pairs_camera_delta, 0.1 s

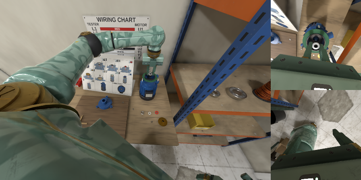R 351 454 410, 1 65 76, 73 52 -44, 110. L 96 -108 573, 0 65 76, 100 6 -5, 24. Base. Head 36 50. Camera 593, 0 -64 -77

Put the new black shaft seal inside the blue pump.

L: position x=+0 y=+3 z=+3 grip=-23 | base forward=+0 left=+0 turn_left=+0.0
